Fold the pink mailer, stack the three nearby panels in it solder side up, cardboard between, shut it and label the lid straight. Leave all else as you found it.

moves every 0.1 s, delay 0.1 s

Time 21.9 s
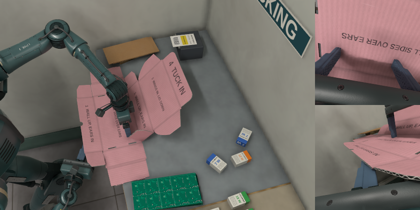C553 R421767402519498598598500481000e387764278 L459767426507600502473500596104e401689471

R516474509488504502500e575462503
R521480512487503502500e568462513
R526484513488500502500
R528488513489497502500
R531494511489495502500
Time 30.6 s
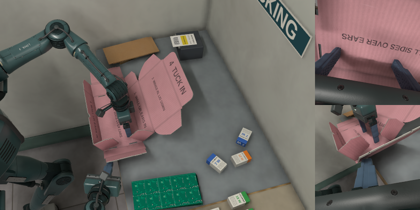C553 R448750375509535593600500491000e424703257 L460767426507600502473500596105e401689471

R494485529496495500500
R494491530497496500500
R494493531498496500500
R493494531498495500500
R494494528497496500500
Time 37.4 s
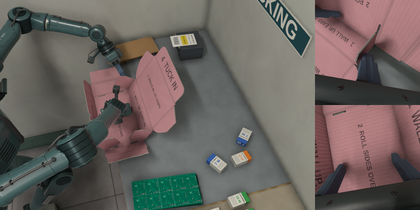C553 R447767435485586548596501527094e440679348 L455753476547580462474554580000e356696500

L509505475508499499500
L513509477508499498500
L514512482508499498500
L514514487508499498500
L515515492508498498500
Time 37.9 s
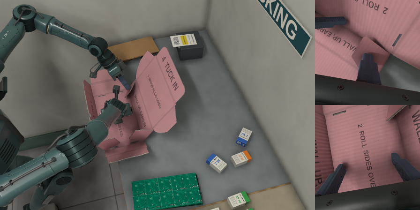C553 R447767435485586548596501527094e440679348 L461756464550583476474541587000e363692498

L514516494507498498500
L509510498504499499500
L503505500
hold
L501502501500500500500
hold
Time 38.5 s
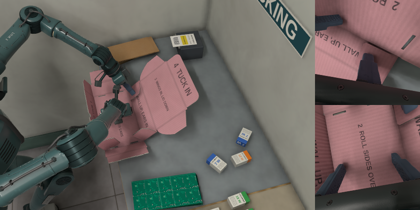C553 R447767435485586548596501527094e440679348 L465761461552584484473534590000e370692496

hold
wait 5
L499499501
L490487500500500501500
L481472499499501503500
L477461501498502505500e476484507
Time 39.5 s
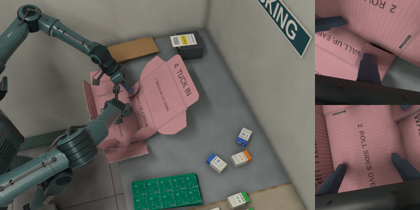C553 R447767435485586548596502527094e440679348 L462757461552584484473534590000e368691497

L475458506498502506500e475484506
L465469510
L455484514499501502500
L449495516498501500500
L448500516
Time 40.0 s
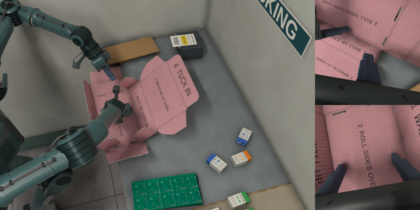C553 R447767435485586548596502527094e440679348 L443741465546586481473535590000e350687501

L447502516499500499500
L447501517
L447501517499499499500
L451501515
L469501510499500500500
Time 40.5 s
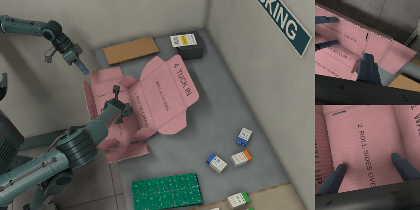C553 R447767435485586548596501527094e440679348 L414741473549585479473537589000e317699499

hold
hold
L501502501
L497504500e497506498
L483513493
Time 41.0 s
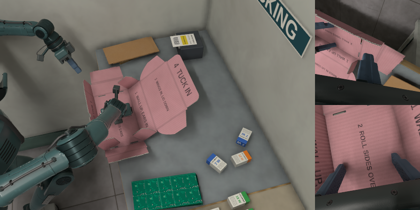C553 R447767435485586548596502527094e440679348 L409741474549585479473538589000e308703495

L470525487500501501500
L479539491
L499545499e498499499
L515538504e516493510
L522524507e526491514
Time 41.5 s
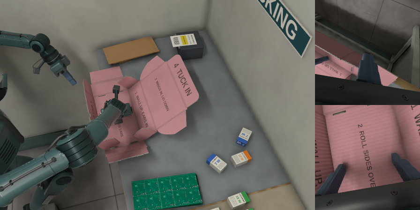C553 R447767435485586548596501527094e440679348 L402758471548585478474537589000e300707491

L526508508500500501500
L527497508500500503500
L527491507500501505500
L526490506501502507500
L526490501502503507500
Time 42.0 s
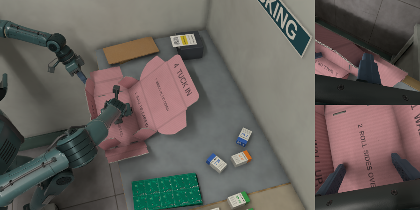C553 R447767435485586548596501527094e440679348 L415759475543588478473536589000e316701499

L526491494502503507500
L523494487501502508500
L520496483502502508500e541481501
L516498480503502509500e541480498
L513500477503502509500
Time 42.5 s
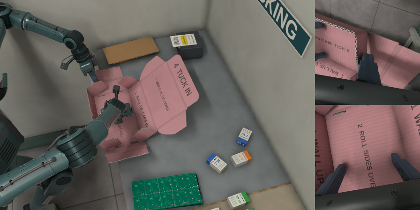C553 R447767435485586548596501527094e440679348 L427755469529594480473528592000e339691502

L507504474503502509500
L502506474503502508500
L497507477502501506500
L494508480502501504500
L490510483501501503500
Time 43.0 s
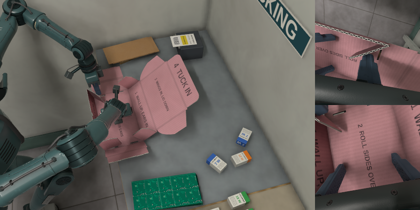C553 R447767435485586548596501527094e440679348 L429757456515598484472520594000e356685499

L489510487501500502500
L493507492
L498504498500500501500
L501502501
L501501501
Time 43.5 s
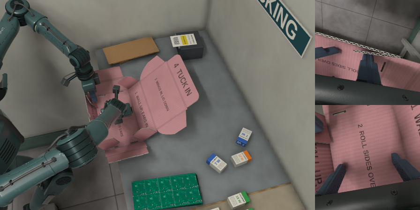C553 R447767435485586548596501527094e440679348 L425760451512598486472517594000e359685499

hold
hold
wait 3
L505481507501499494500e487493502
L507463516503498487500
L497464530505497482500
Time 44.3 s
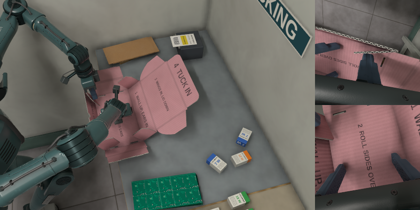C553 R447767435485586548596502527094e440679348 L426754453518597487472518594000e357684499

L485479542506496480500
L477498547506496479500
L475516544505496480500
L477537529505496481500
L480550513506496482500e451519483
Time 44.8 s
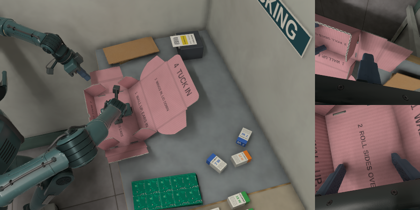C553 R447767435485586548596501527094e440679348 L416751474553585500472518594000e320699500

L485549502505497485500e473506488
L489544499503498488500e487503494
L498540500502498490500e503505501
L510537503502499495500e534493514
L523527506501500498500e552484519
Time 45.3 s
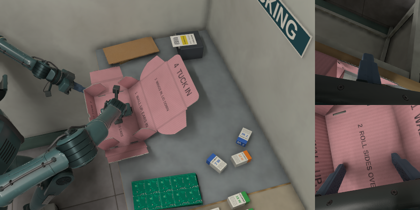C553 R447767435485586548596501527094e440679348 L411775475571570508471518594000e307705495

L530509508
L528489510497499499500
L516473510493499498500
Re498504505 L506465505491500497500e471502493
L505461497490500497500e476500494
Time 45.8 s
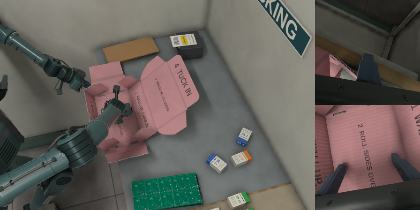C553 R447767435485586549596501527094e440679348 L421772479573569504472524593000e320701500

L505464488491500498500e487498497
L507469480492500497500
L506480480493500498500
L504490488
hold
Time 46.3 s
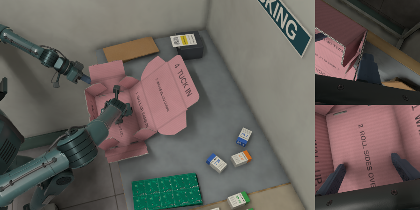C553 R447767435485586549596501527094e440680348 L424757471576565495473538588000e314700498

hold
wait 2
L489503511500502505500
L478502520501504510500
L477492515503505515500
L482481501506506519500
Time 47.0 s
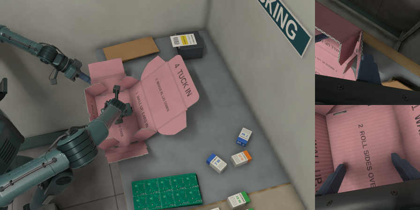C553 R447767435485586549596501527094e440679348 L419757475571570493473536589000e310700496

L492475488507506519500
L503476481508504517500
L516483478509502511500
R498510500 L523492480508500506500
R499496501 L520502486506500503500
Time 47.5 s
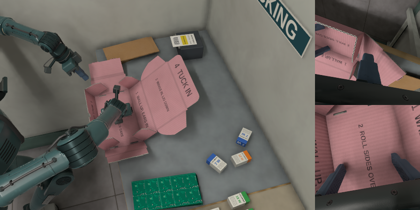C553 R447767435485586549596501527094e440680348 L417746468547588498472517595000e323697500

R500478501 L512509492503500501500
R502458496500499498500 L505507496
R505449488 L501502499
R507449482501500500500
R509451479504501503500
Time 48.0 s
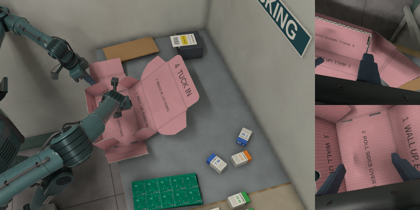C553 R448753433486587548596500528094e439669343 L423748464545589503472511595000e335696502

R515464476512502511500
R522479473519503517500
R527492472523504521500
R527495474525505522500
R528497474525505522500
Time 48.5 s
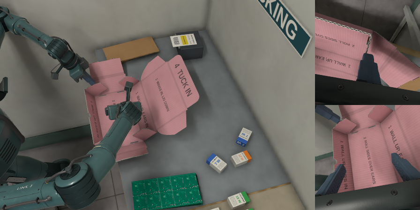C553 R457736421472568568596514525094e447676317 L423748464545589503472511595000e335696502

R528499475525506521500e502558467
R526508483523507520500
R522516493520507518500
R513513499512504511500
R504505500505502504500
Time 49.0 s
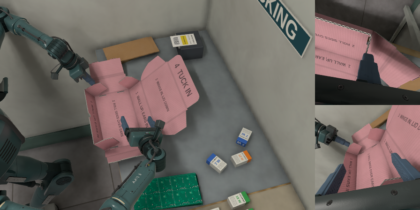C553 R471738410465521591589539526094e448707302 L423748464545589503472511595000e335696502

hold
hold
hold
hold
L500500499
R499500500
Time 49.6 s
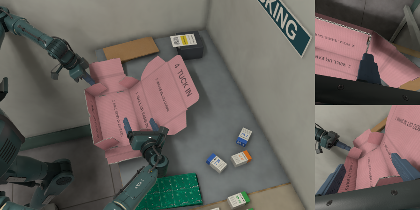C553 R473739410466516592588541526094e448711302 L423748464545589503472511595000e335696502

hold
hold
hold
R497505499500500500514
R493510498
R492513497500501500500
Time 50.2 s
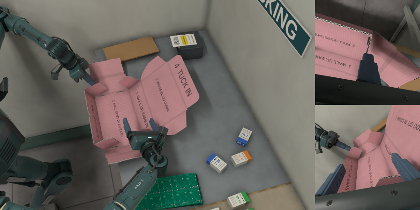C553 R472739410465516592588540526100e448711302 L423748464545589503472511595000e335696502

R491512497
R486507496500500498500
R480504495500500497500 L500497502
R477505494500500497500 L503485511499500498500
R477507493500500497500 L506473523497500495500
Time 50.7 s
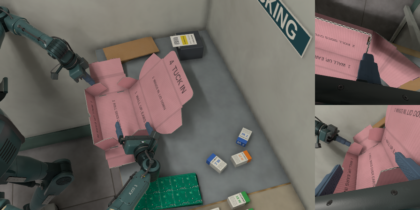C553 R466743408467516593590537525108e446713296 L423747464545589503472511595000e335696502

R478510493500500497500 L507474540494500492500
R479512494500500498500 L507483555493499490500
R482513495500499497500 L510491563495499491500
R485513496501499495500e496504493 L515496563499499494500
R491512498502500493500 L521502562505499499500
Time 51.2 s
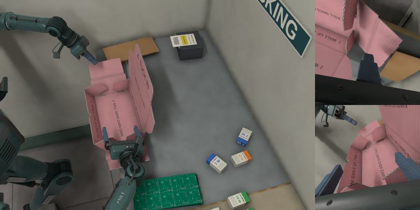C553 R455745405469517594593528526108e443715288 L426737487557582496473523594000e321698500

R495510499502500492500 L522507557510500503500
R499509499502500491500 L515506535508500503500
R499509500502500491500 L506503513
R500507500501500495500
hold
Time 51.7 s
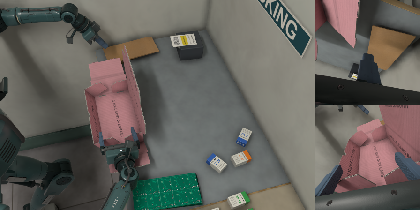C553 R452749404472517594596510527108e441718286 L434738510556583503473514595000e328697501

R500504500499500500500
hold
hold
R505506501500500498460 L499510503500500500540
R510507502500500496460 L499519506500500500540
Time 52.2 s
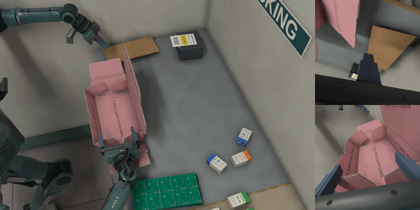C553 R452749404472517595596508527108e441719286 L434738510556583504472514595000e328697501

R512509503500500494460 L498524508500500500540
R511510503501500494500 L498524508500500500537
R507509502501500496500 L498524508
L499522507
L499514504
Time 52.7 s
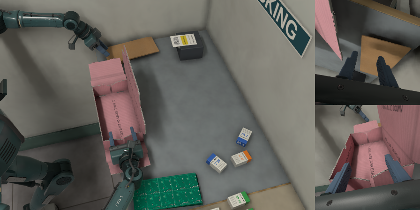C553 R456750406473517595596499527066e442721288 L433751514556583504473514595044e328698501

hold
L500501500
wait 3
L501500500
hold
hold
L509502487496500499500
L516502474491500498500
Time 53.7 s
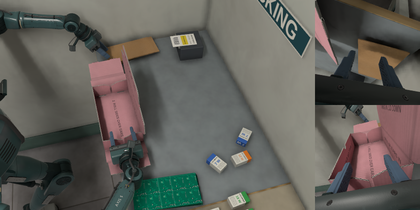C553 R456750406473517595596499527065e442721289 L433753514556583504472515595049e328698501

L517495469487500497500
L513486470485500496500
L510484465485501496500
L508486462487501497500
L509490461491500498500
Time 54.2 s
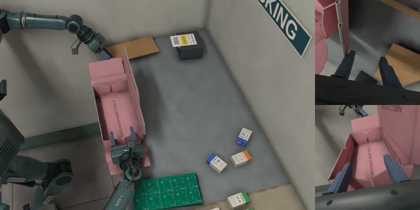C553 R456750406473517595596499527065e442721289 L440747498562577484475539589049e331698502

L511493462495500500500
L513496461
L515494464
L513498465
Re500501501 L511506466501500500500e518497500
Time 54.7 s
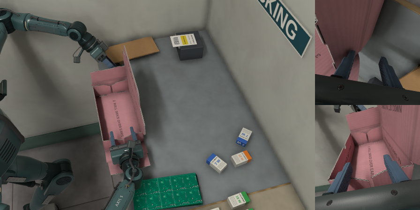C553 R456750406473517595596499527065e442721289 L446743478563575479475545586049e337698502

R501505499 L508515471504500501500
L506521476508501502500
L503526484512501503500
L501527492514501504500
L500526497516501505500
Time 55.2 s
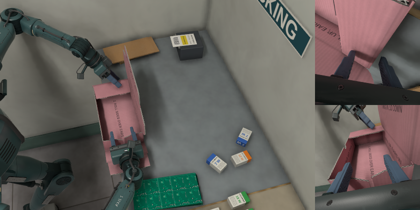C553 R456750406473517595596499527065e442721289 L450751467561579490474532591049e347698502

L500524500518500506500
L499525503519500506500
L499524505517500505500
L499517504510500503500e514501496
L500507502504500501500
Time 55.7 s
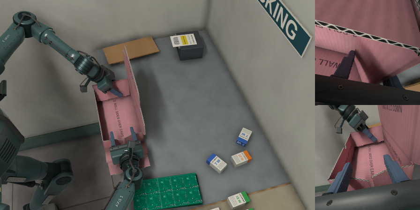C553 R456750406473517595596499527065e442721289 L450763466553584513473502596049e359700500

L500501502
hold
L500500502500500501460
L499499505500500500460
L498498508500499500461
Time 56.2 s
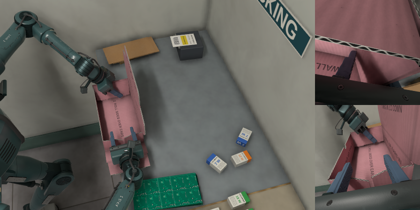C553 R456750406473517595596499527065e442721289 L450764467552584515473500596041e360700499

L498497510
L499497510500500500500
L499498508
hold
hold
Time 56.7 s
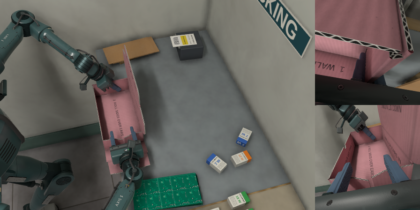C553 R456750406473517595596499527065e442721289 L449763470552584515473500596009e357699500

L501500502
L500504502
L500509502
L500512502
L500515502
L500516502
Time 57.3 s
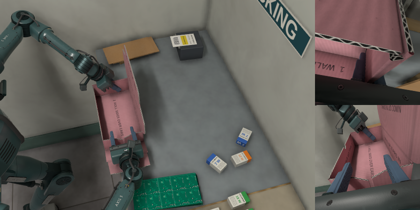C553 R456750406474517595596499527065e442721289 L449764470553583515473500596009e357700500

hold
hold
L500516501500499501504
L500518501
L500519501
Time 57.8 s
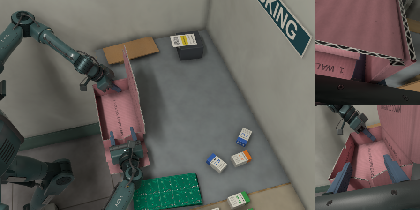C553 R456750406474517595596499527065e442721289 L449765470553583515473500596013e358700500

L501520501
L501520501
hold
hold
hold
